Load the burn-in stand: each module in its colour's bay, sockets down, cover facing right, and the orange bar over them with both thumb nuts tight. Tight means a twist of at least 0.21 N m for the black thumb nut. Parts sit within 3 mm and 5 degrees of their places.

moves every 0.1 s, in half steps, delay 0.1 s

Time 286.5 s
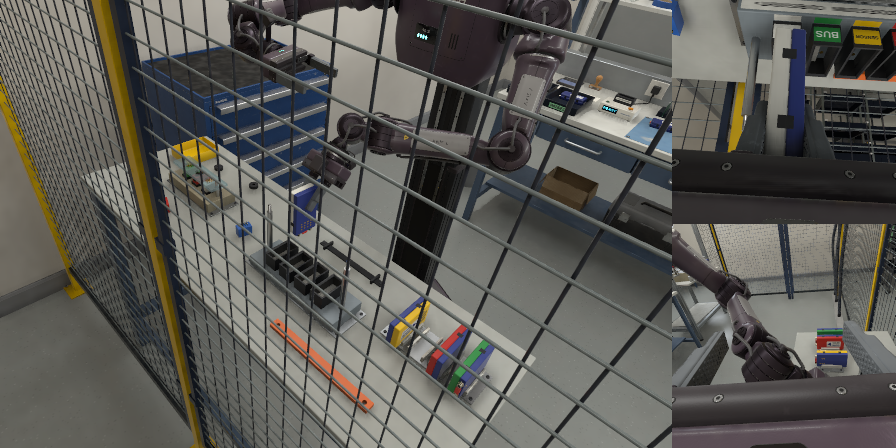C539 R500592493583512445444504417110e470581607 L492660464454574452571499430028e608616474

L452514448e451488509
L476504470501502502500e470490502
L495496489
L504496500
hold
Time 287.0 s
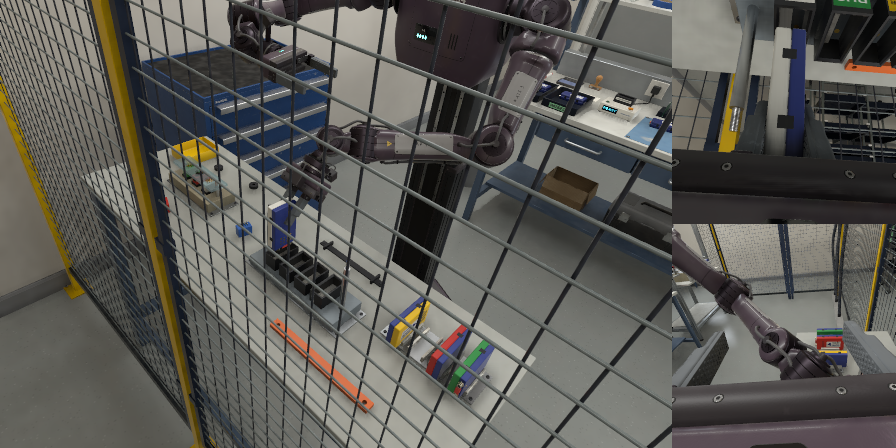C539 R500592493583512445444504417110e470581607 L482663455453574452572500430028e599614476

hold
hold
L504498498
hold
L504496498
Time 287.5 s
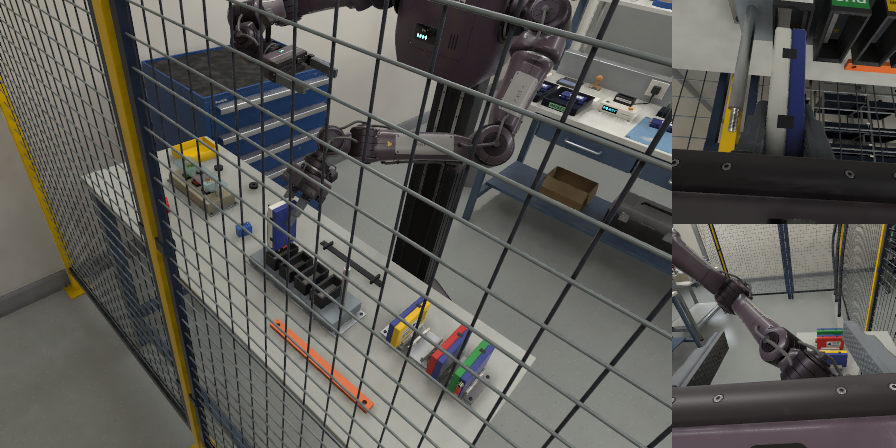C539 R500592493583512445444505417110e470581607 L482663454453574452572500430028e599614476

hold
hold
hold
L503506501
L503514501
L503516501
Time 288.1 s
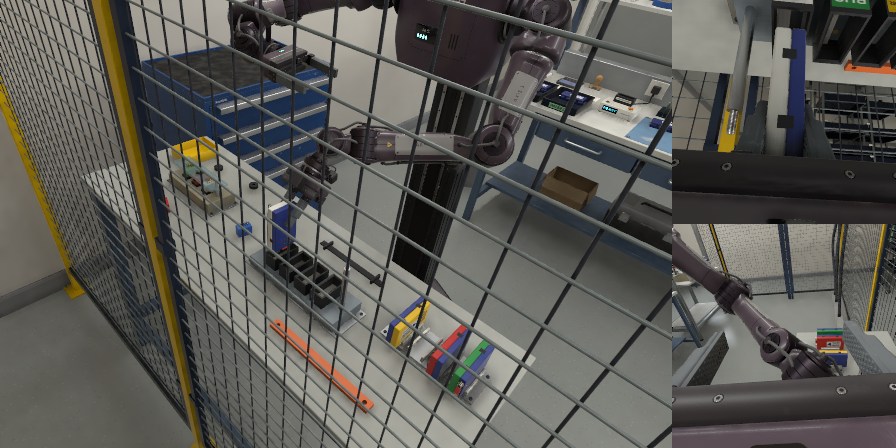C539 R500592493583512445444505417110e470581607 L482664454453574452572500430028e599614476

L503516501500498500500
L504516500
L504516500
L504520500
L503522501
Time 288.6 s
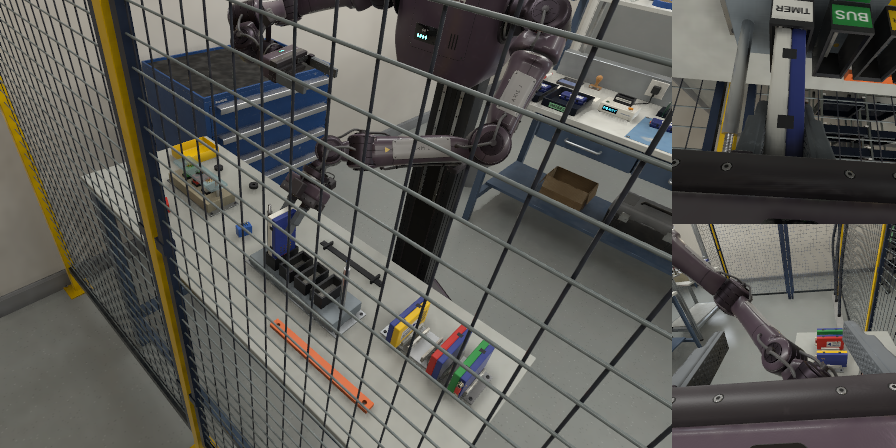C539 R500592493583512445444504417110e470581607 L482670454454574452572500431028e598614477

L503522501
L504520503
L504512503
hold
L503498501
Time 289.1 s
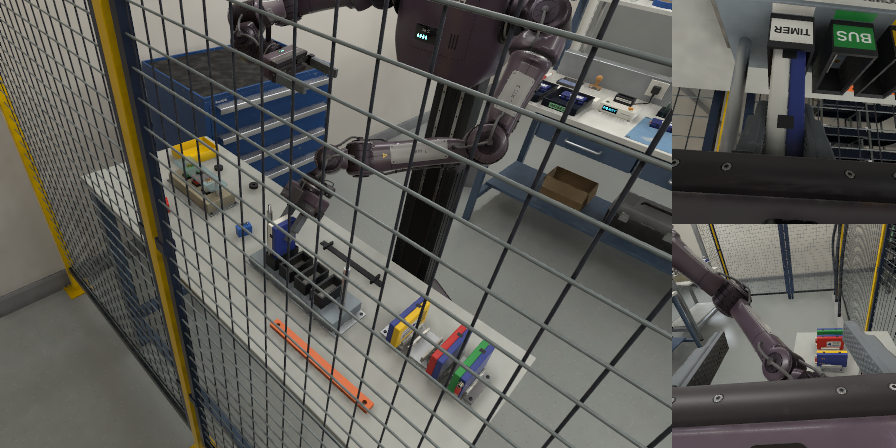C539 R500592493583512445444505417110e470581607 L482675454454574452572500431028e597615478

hold
L503498501500500500514
L503498501500500500512
hold
hold
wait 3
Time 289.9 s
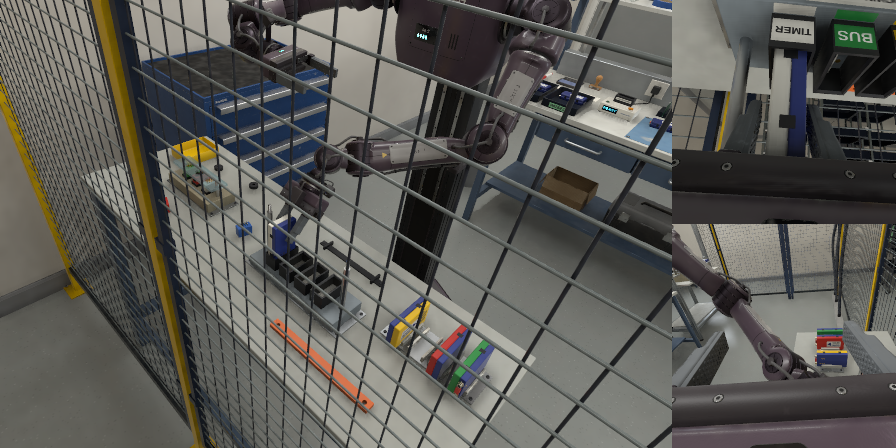C539 R500592493583512445444505417110e470581607 L482675454454574452572500431040e596615479

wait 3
L504500500
hold
L504498500
hold
hold
L513466509
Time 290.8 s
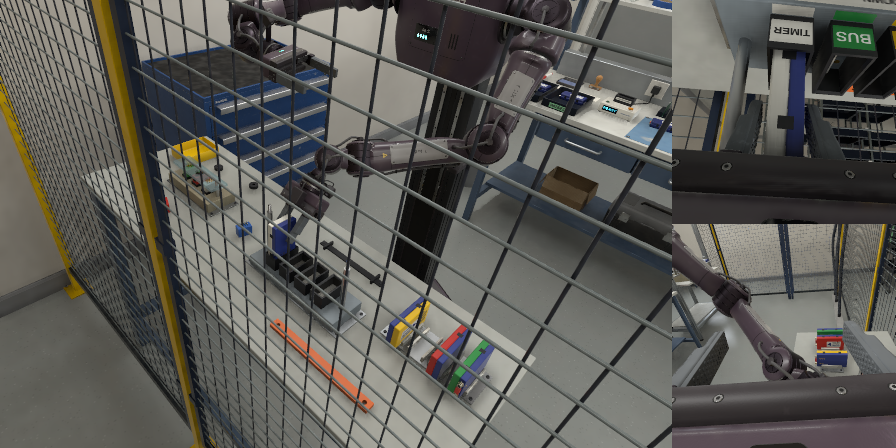C539 R500592493583512445444504417110e470581607 L482675454454574452572500431040e597615479

R504500500502500499460 L523430520
R508504498509502491460 L530410523498502501500
R511508495518506482460 L535408521496506497500
R510512493524508477500 L541436502490514489500
R510514493525508474460 L545472482485520483500
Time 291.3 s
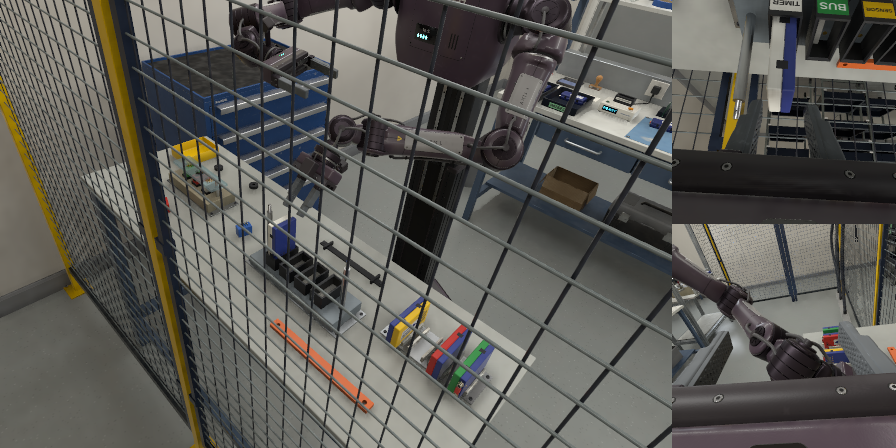C539 R501593492582510444443518420094e470583607 L489656459453574452570497428040e604616475

R509516491525508474460 L546494470482524482500e533490472
R509514491525508474471 L545504469481526480500
R510514493525506474500 L545506469481526480500
R511514495525506474500 L543506470481526480500
R510514493525508474500 L545508469481526480500
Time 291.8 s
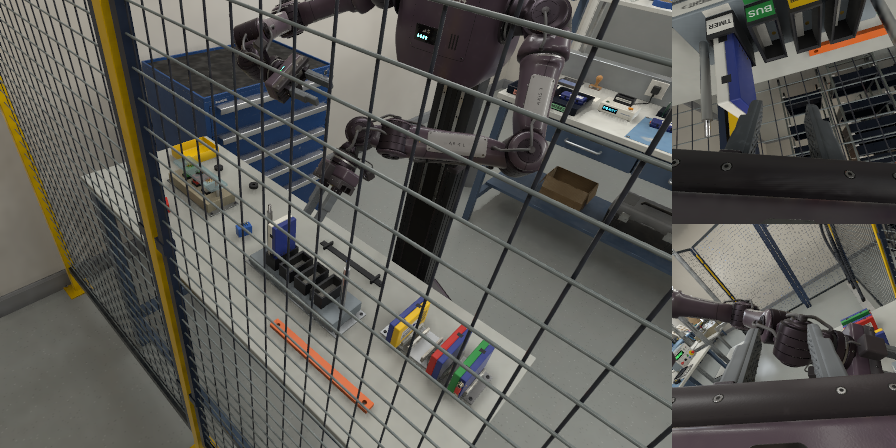C539 R502598489580504440447551432043e473589607 L501656451455574450548473417040e615613468

R510514493523508475500 L545508469482526482500
R512514492525508474500 L545508469482526482500
R511514490525508474500 L543506470481524480500
R509516491525508474500 L543508470481524480500
R507516492525506474500 L542508468482526482500
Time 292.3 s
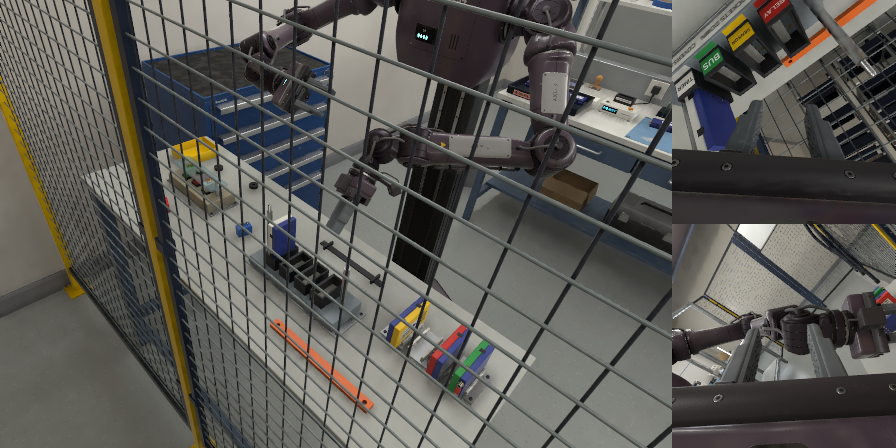C539 R504602487576499435459577451043e477595608 L513658442456573447520451415040e625608461

R508516494526506476500 L544508467482526482500e529462470
R510514493525506474500 L545506469482524482500
R510516493525506474500 L545506469481524480500
R507516492523504475500 L543508470481526480500
R508516494523504475500 L543508470482526482500
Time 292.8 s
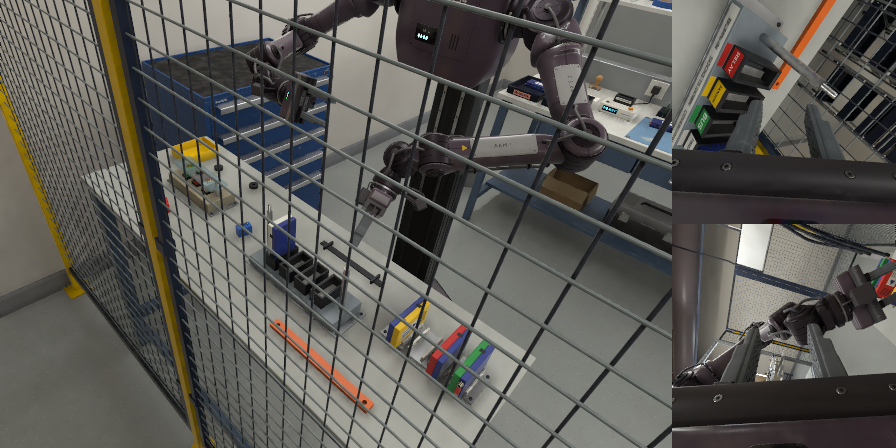C539 R506607485572498430478594475043e481601608 L524661433457572445489435424040e633598454

R510516493524504472500 L543508470482526482500
R510514493524502472500 L543506470481526480500
R508514494524500472500 L543506470481524480500
R509516496524500472500 L542508468482524482500
R508516494524500472500 L542508468482526482500
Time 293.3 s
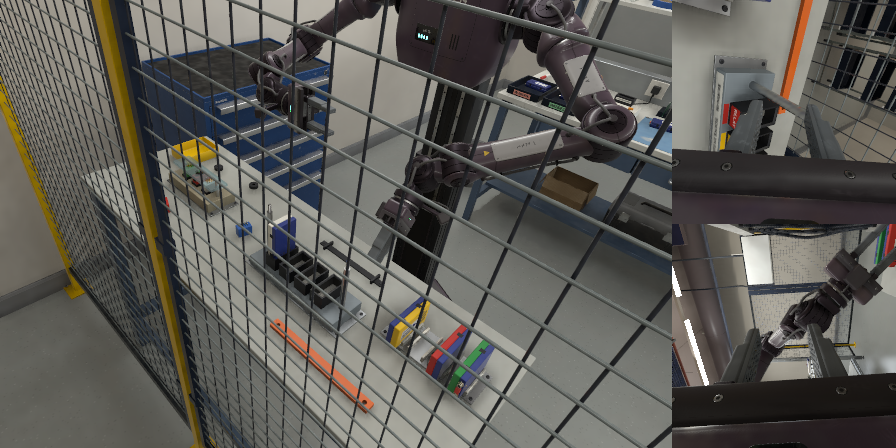C539 R508612482569496428504600498043e485606606 L536663424456570444460429443040e642589450

R510514493521500471500 L543508470481526480500
R511514495521498471500e517522480 L541506470480524483500
R509516496523498470500 L542508472480526483500
R509516496521498471500 L541508470481526480500
R508516494521496471500 L543508470481524480500
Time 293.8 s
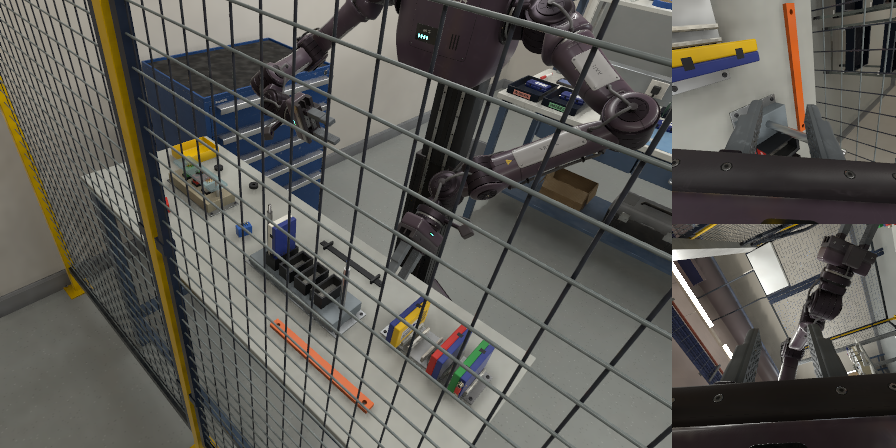C539 R510616480569492428532593520043e489611603 L547666416454568443435430469040e649582449

R508514494521496471500 L541506470482524482500
R506514495521496471500 L541508470482526482500e515478499
R507514496521496470500 L541506470481526480500
R509514496521496470500 L541506470481526480500
R507514496519496470500 L542508472482526482500
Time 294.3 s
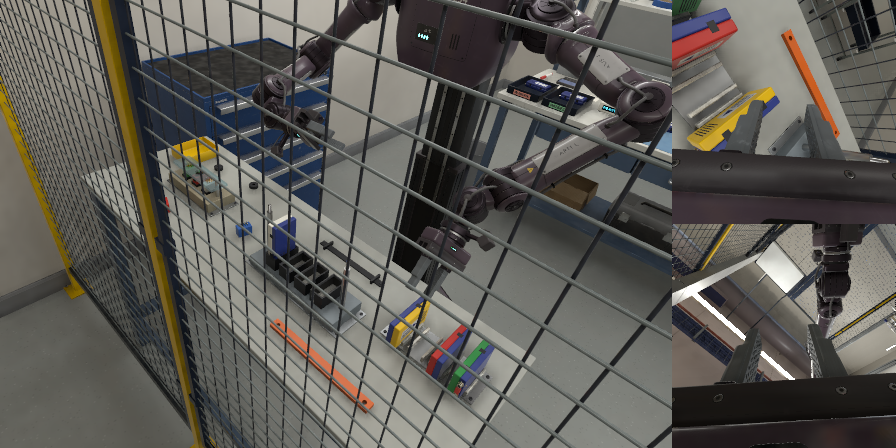C539 R511620478569488428553576538043e493615599 L557668408453567442420440495040e655576450

R507512496518494469500 L542506472480524483500
R509514496518494469500 L541506470479524481500
R507514496518494469500 L541508470481526480500
R507514496518494469500 L539506471482526482500
R506512495518494469500 L541506470482526482500
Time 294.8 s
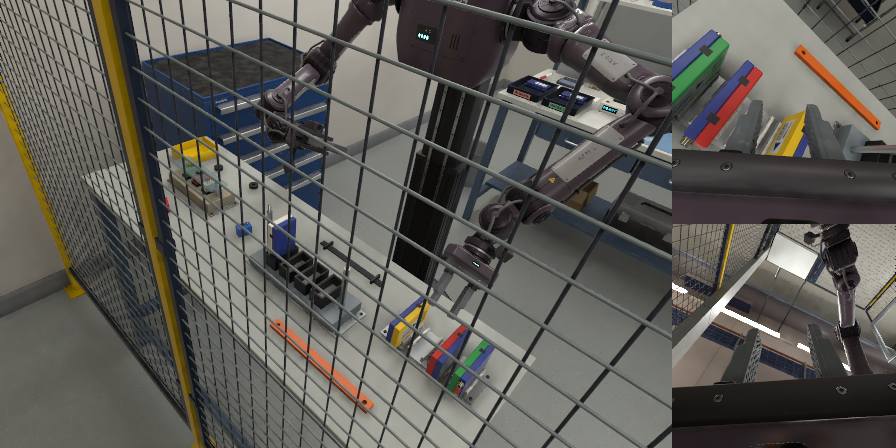C539 R513625476568480429570546554043e497618595 L570671398450565443413459529040e660573451

R507512496518494469500 L539506471481526480500
R505512497516494470500 L540508473481524480500
R504514496515492468500 L542506472482524482500
R506512495515492468500 L542506472482526482500
R504512496515494468500 L539506471481526480500
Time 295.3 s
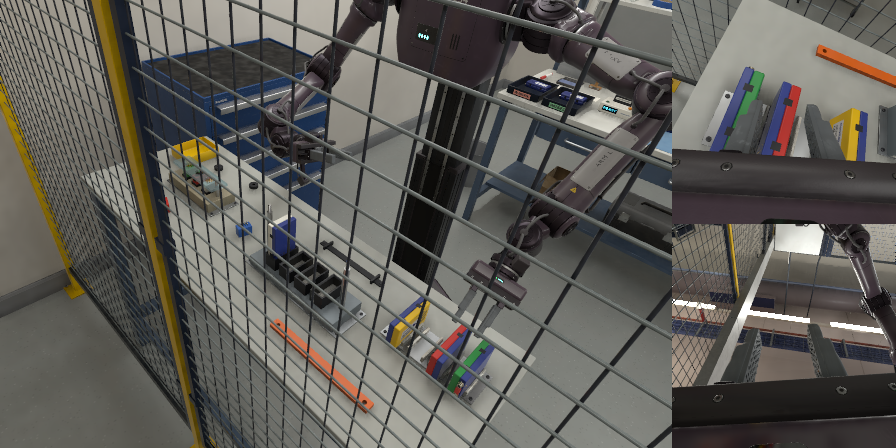C539 R515629474565471430576513564043e500621590 L581673390448564444418482555040e663571452

R505512497515494468500 L536506473482524482500
R505512497515492468500 L532504479484520486500
R504514496515492468500 L520502490489512492500
R504512496515492468500
R504512496518494469500 L499498503
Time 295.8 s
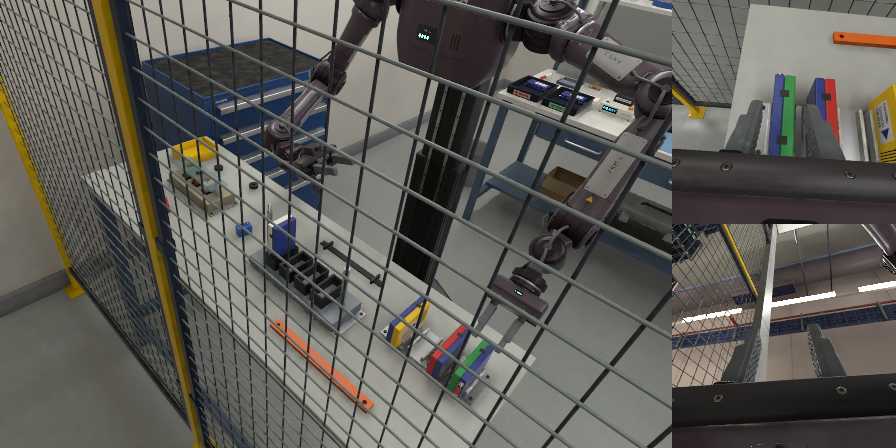C539 R517633472560464429571483569043e505623585 L589675384446564445428500570040e663571453

R504514496518494469500
R505514497515492468500
R504512496515492468500
R504514494515494468500
R504514496515494468500
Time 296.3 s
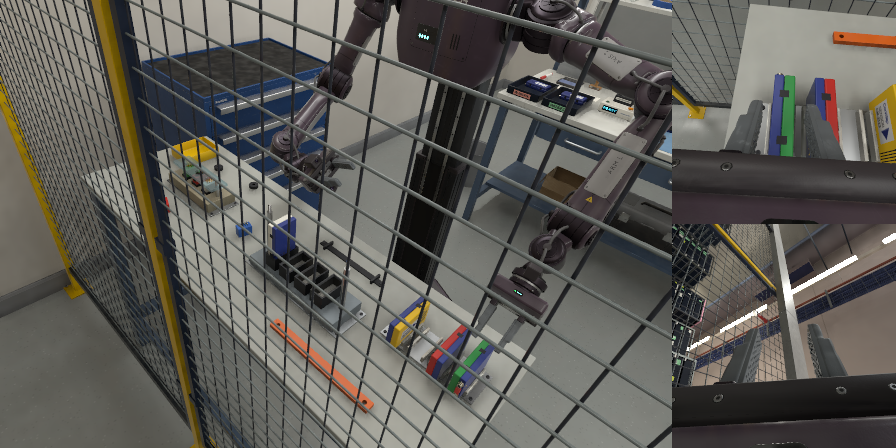C539 R518637470552458426554449567043e510625581 L589675384446564445428500570040e663571453

R504514496515494468500
R504514496515492468500
R504514496516492470500
R503512496513494473500
R504508500507498483500
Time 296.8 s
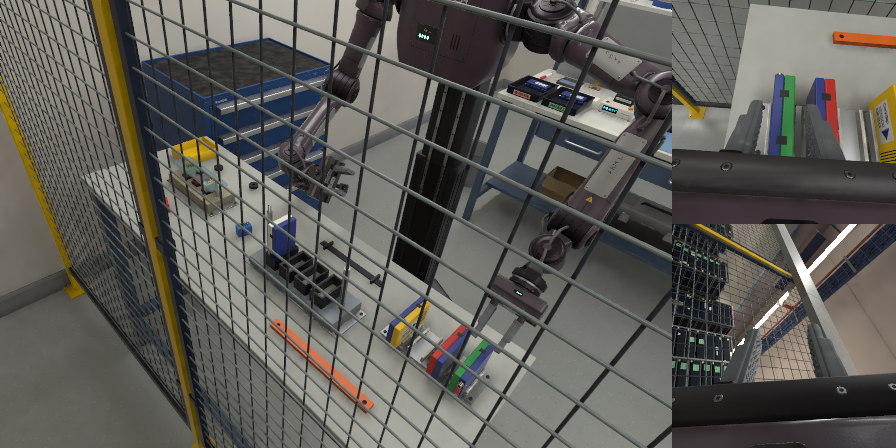C539 R519642467544455422530426560043e515627578 L589675384446564445428500570040e663571453

R501500502502500495500
hold
hold
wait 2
R500496504
L496496506
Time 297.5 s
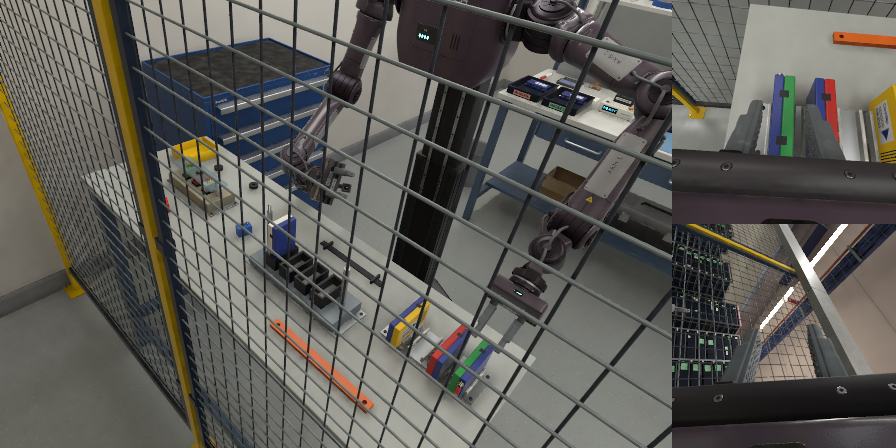C539 R519642467542454422526424559043e517627577 L589675384446564445428500570040e663571453

hold
R500498504
hold
hold
L493522495e471512488
L487544488
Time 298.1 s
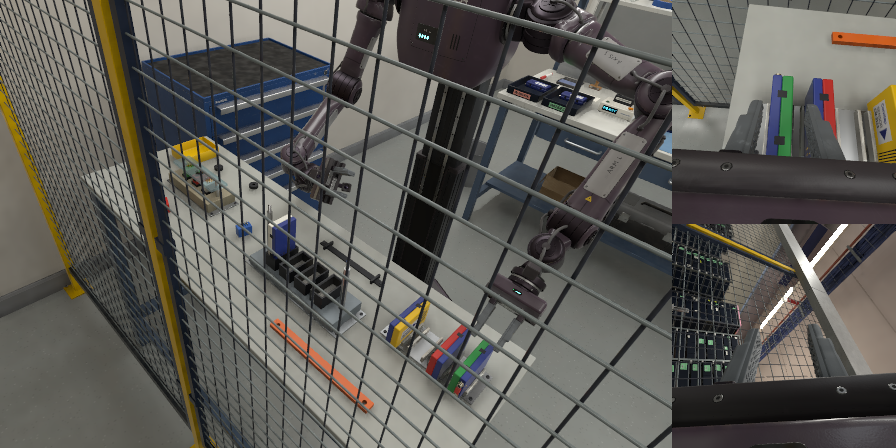C539 R519642467542454422526424559043e517628578 L589675384446564445428500570040e663571453

L483552484500498500500
L485554487
L489546492
L496534497
L499522503
